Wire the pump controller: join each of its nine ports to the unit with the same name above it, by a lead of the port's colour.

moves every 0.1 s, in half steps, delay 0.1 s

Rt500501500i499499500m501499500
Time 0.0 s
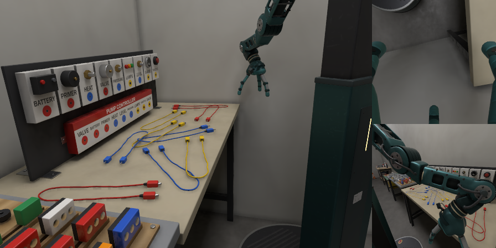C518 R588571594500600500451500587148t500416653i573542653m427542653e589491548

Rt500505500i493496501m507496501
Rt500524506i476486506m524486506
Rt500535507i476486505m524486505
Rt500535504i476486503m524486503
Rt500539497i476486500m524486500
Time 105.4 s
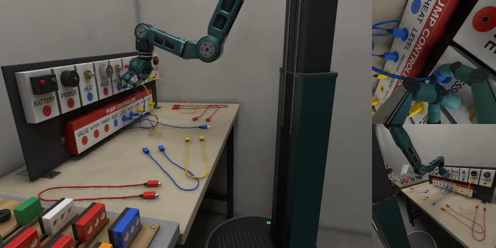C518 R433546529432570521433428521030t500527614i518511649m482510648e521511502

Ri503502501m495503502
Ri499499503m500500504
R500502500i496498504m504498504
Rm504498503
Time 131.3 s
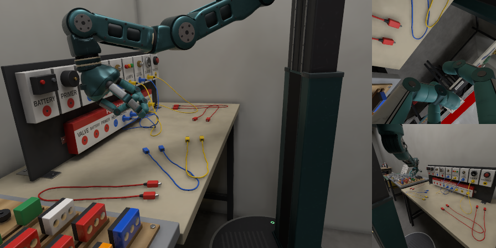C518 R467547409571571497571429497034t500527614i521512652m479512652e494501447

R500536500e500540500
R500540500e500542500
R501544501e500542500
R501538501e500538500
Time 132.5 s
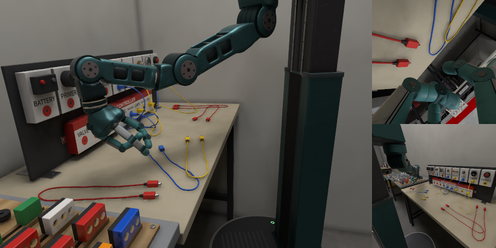C518 R467572410571571497571429497033t500527614i521512652m479512652e494525447

R500538500e500538500
R500532500e500538500
R500524500e499534499
R500514500e499522499
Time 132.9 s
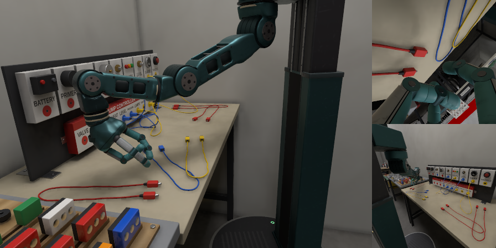C518 R467579410571571497571429497033t500527614i521512652m479512652e494533447

hold
hold
hold
hold
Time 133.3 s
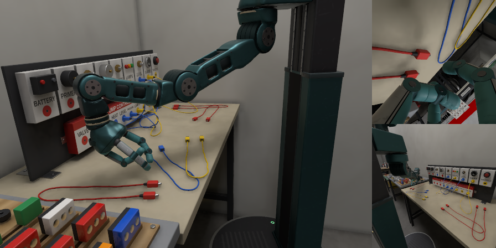C518 R467580409570571497571429497034t500527614i521512652m479512652e493534447

R501510501
R501522501
R501536501
R501546501
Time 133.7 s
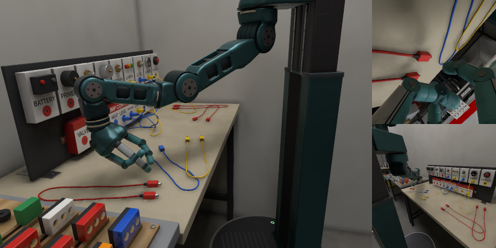C518 R467583410571571497571429497033t500527614i521512652m479512652e494536447

R501548501500502500500
R501544501
R501532501
R500520500
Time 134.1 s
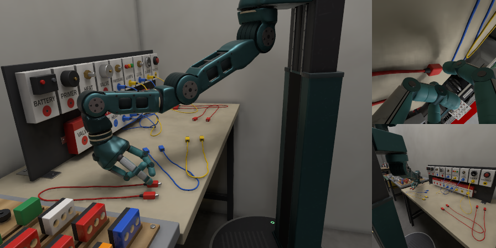C518 R468593410571571497570429497034t500527614i521512652m479512652e494537448

hold
R500502500
hold
hold
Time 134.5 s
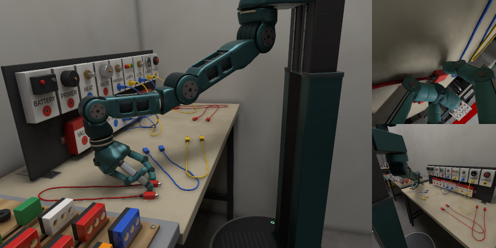C518 R467594410571571497571429497033t500527614i521512652m479512652e494537448

Ri488493499m513493498
Ri483490493m518490493
Ri482490491m518490491
Ri480489488m519489488
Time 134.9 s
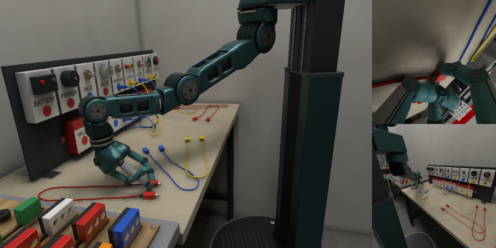C518 R468594410571571496571429497024t500527614i515508652m486508652e494537447

Ri481489487m519489487
hold
Rm519489488
Ri481489488
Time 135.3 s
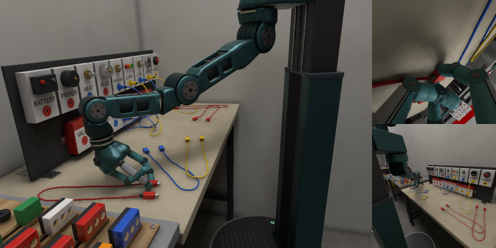C518 R468594410571571496571429497023t500527614i514508651m486508651e494537448

hold
hold
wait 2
R500494500e499490499
R500482500e499478499
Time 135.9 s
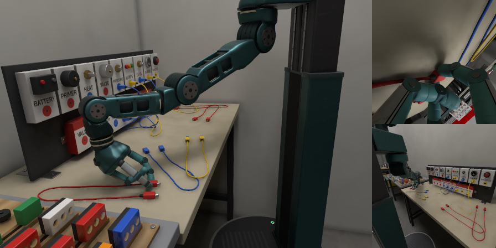C518 R468594410571571496571429497023t500527614i514508651m486508651e494536448

R500468500e499466499
R500458500e500458500
R500448500e500456500
R500442500e500458500
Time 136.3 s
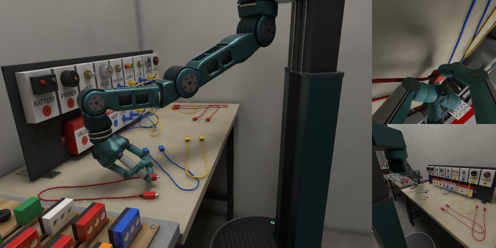C518 R467587410571571497571429497023t500527614i514508651m486508651e494528447

R501450501e500458500
R500454500e500456500
R500458500e500454500
R500456500e500454500
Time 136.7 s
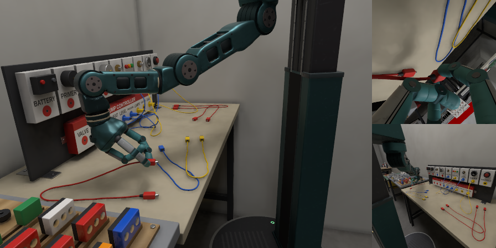C518 R467576410571571497571429497023t500527614i514508651m486508651e494519448

R501454501e500454500
R500454500e500454500
R500456500e500454500
R500456500e500454500
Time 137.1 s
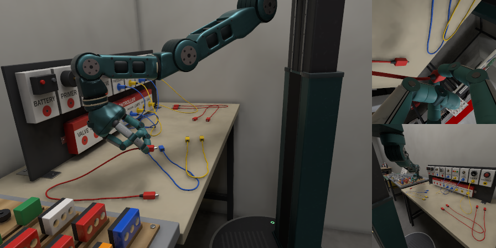C518 R467566410571571497571429497023t500527614i514508651m486508651e494509448

R500456500e500454500
R500460500e500454500
R500468500e499454499
R500482500e499470499
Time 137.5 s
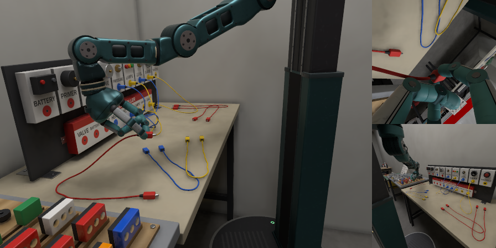C518 R467557410570571496571429497023t500527614i514508651m486508651e494499447

R501494501
hold
hold
hold
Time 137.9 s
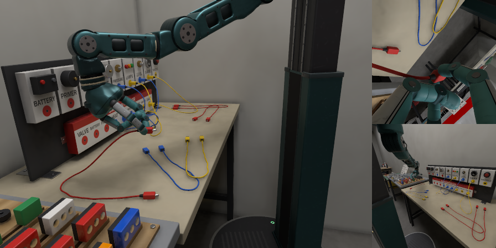C518 R468556410571571497571429497023t500527614i514508651m486508651e494499448

R492500509500508500500
R482502519500520500500
R469508536500536500500
R459510549500548500500
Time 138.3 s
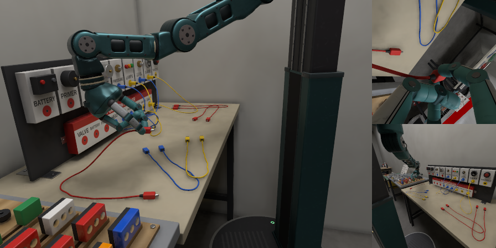C518 R465556412570571490570429490023t500527614i514508651m486508651e493502452

R454514558499556499500
R451514561499560499500
R454514561501562499500
R456514558501562499500
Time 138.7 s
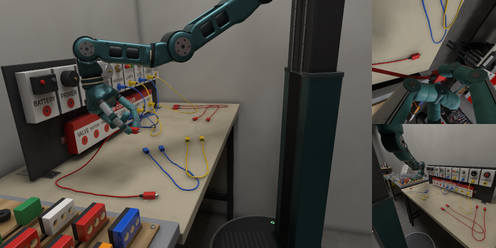C518 R455559424560570461559429462023t500527614i514508651m486508651e492510465

R459516558500562500500
R461514556500562500500
R465514555500562500500
R468514552500562500500
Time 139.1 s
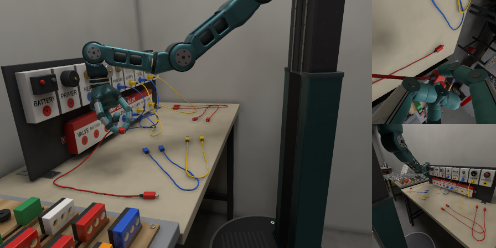C518 R445562435536570439536429439023t500527614i514508651m486508651e495518476

R472516550500562500500
R473514549500562500500
R476514546500562500500
R479514543500562500500
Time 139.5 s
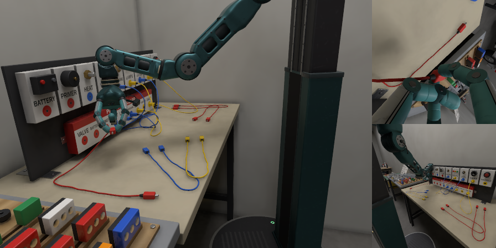C518 R438566446505570429505429430023t500527614i514508651m486508651e501526484

R484514540500564500500
R488514539501564499500
R491516536501562499500
R493516534500562500500
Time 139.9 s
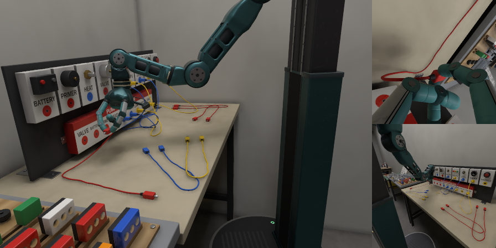C518 R434569455473571435472429435023t500527614i514508651m486508651e509533486

R497514533500562500500
R501514531500564500500
R508514527500564500500
R513514524500562500500
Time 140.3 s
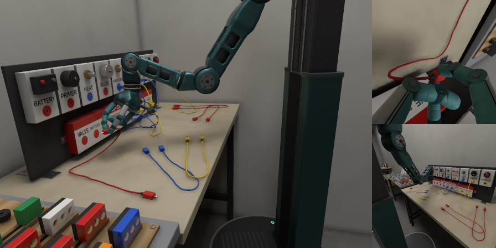C518 R433572462446571454446429454023t500527614i514508651m486508651e518539486

R515514522500562500500
R515516522500564500500
R513516521500564500500
R511516524500562500500
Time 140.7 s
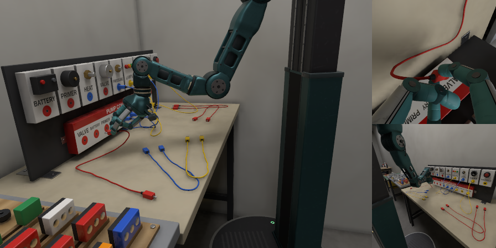C518 R436575468431571483431429484023t500527614i514508651m486508651e526543485

R501516525500562500500
R488518527500560500500
R463518528500546500500
R447516527500530500500
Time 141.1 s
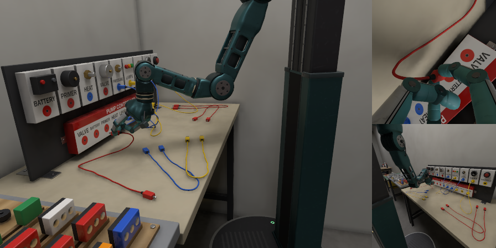C518 R435579474431571514431429514023t500527614i514508651m486508651e523541482

R450510521500514500500
R465504514
R483500506
hold
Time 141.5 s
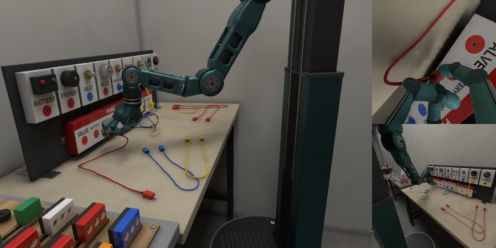C518 R425581478432571521432429521023t500527614i514508651m486508651e516537482

R501500499500500500500
hold
hold
R496500502500500503500
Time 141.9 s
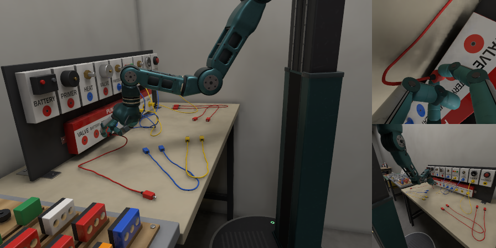C518 R425581478432571521432429521023t500527614i514508651m486508651e516537482

R492502503
R489502506
R485500505
R482498505
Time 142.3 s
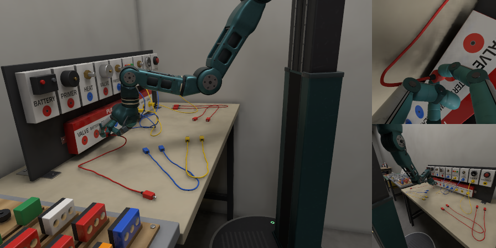C518 R423581479432570521433428521023t500527614i514508651m486508651e515537482

R485498505
R487500505
R492500503
R493498502
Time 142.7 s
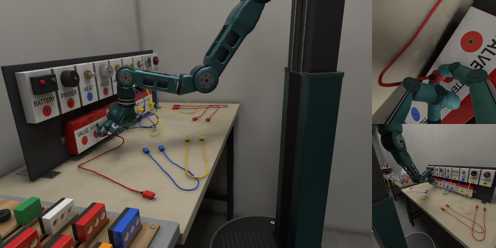C518 R420581480432570521433428521023t500527614i514508651m487508651e513535482

hold
hold
R486502503
R476502508
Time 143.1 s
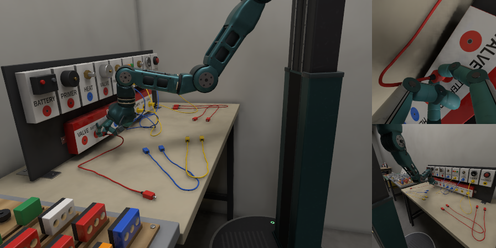C518 R420581480432570521433429521023t500527614i514508651m487508651e512535482

R471500508
R468500508500500503500
R471500508
hold
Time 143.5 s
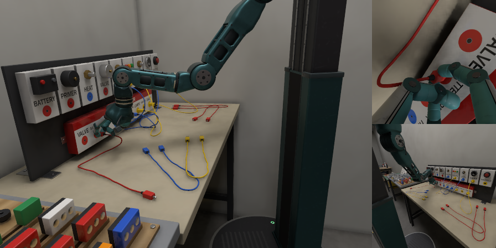C518 R418581480432570521433429520022t500527614i513508650m487508650e510533483

hold
R484500502
R493500502
R499500499
R506500497
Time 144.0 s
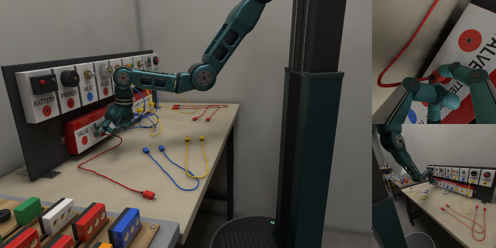C518 R418581480431570521434428521023t500527614i514508650m487508650e511534483

R506500497
hold
R504500498
hold
Ri499499498m501499498
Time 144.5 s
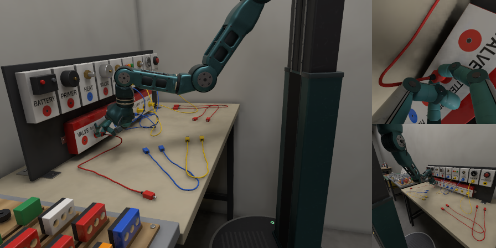C518 R419581480431569521434428521023t500527614i514508651m486508651e512535483

Ri510506499m490506499
Ri509505498m491505498
Ri510506498m491505498
Ri503502501m497502501
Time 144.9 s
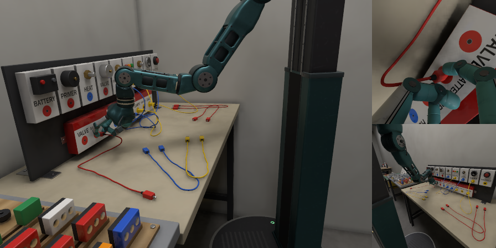C518 R419581480431569521434428521036t500527614i523513649m478513649e512535483

Ri499499503m501499503
Ri496498503
Rm503498502
Ri498499501
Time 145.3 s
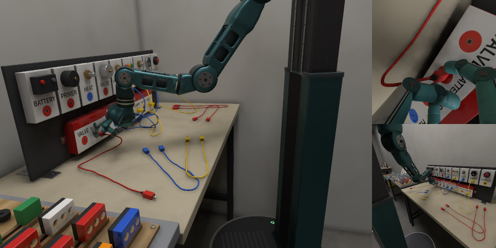C518 R419581480431569521434428521035t500527614i521512652m478512652e512535483

hold
hold
hold
R513492495
R529482489500498500500
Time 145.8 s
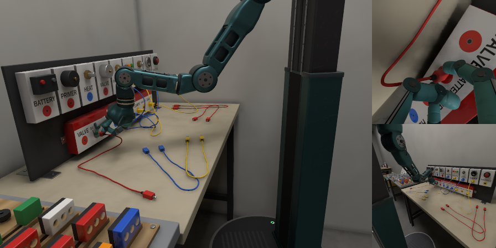C518 R420581480431569521434428521033t500527614i521512653m480512652e513535483

R546472475500482500500
R550464462500466500500
R531468458500450500500
R507478457500440500500
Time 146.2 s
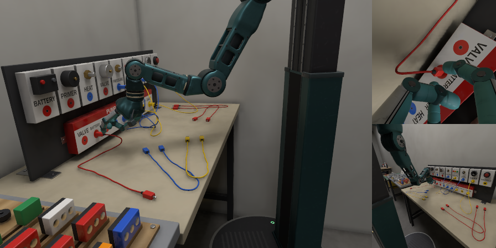C518 R429574472428569505431428505033t500527614i521512653m480512652e520540483

R493484458501434499500
R489486459501434499500
R489486459500434500500
R492486456500434500500
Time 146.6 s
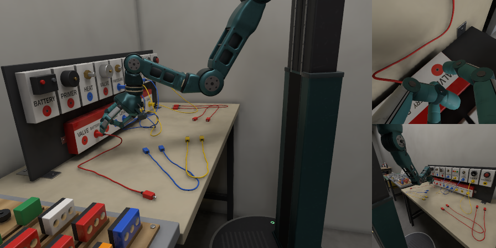C518 R427571462434570471436428472033t500527614i521512653m480512652e516538484

R500486453500434500500
R506486450500434500500
R514486447500434500500
R518486443500434500500
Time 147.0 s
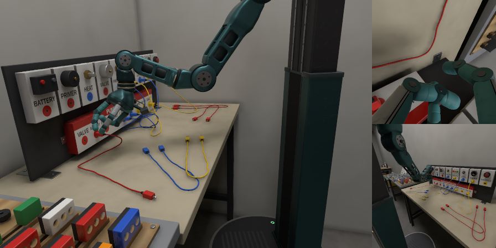C518 R429568451456570444457428445033t500527614i521512653m480512652e510533483

R526486440501434499500
R531484438501434499500
R535484434500434500500
R540486431500434500500
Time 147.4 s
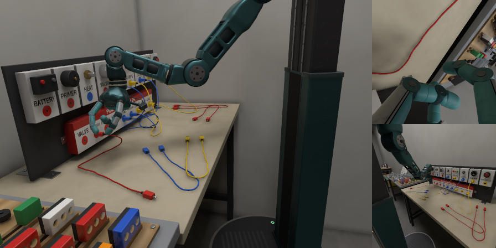C518 R436565437487570430487429431033t500527614i521512653m480512652e504528479

R546486428500432500500
R549486425500434500500
R553486423500434500500
R556486423500434500500
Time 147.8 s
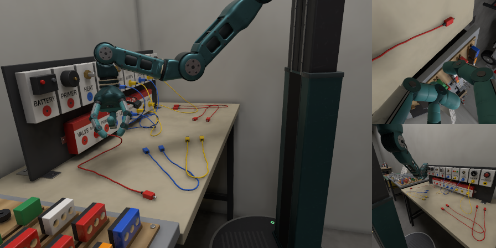C518 R447562421522570433522429433033t500527614i521512653m480512652e500521470

R558486420500434500500
R561486420501436501500
R559486426501442501500
R552488436499452501500
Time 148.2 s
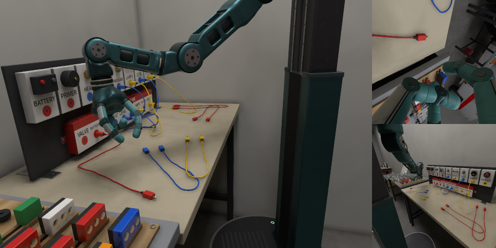C518 R461559405550571450550429450033t500527614i521512653m480512652e498513457

R537492455500466500500
R523496472500478500500
R510496487
hold
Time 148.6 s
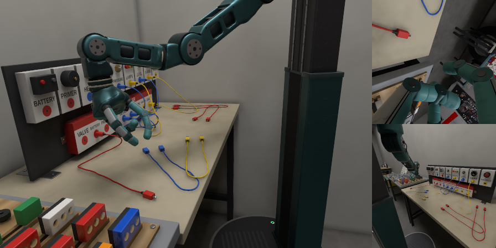C518 R467558398559571461558429460033t500527614i521512653m480512652e499508450

R500500500500500500500
R500500500
hold
R500500500
R500508500e501512501
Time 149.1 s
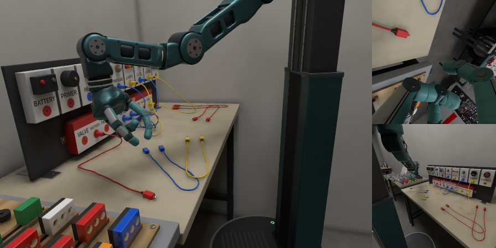C518 R467558398559571461558429460033t500527614i521512653m480512652e499508450

R500524500e501526501
R499540501e500540500
R499550501e500546503
R500558500e501548501
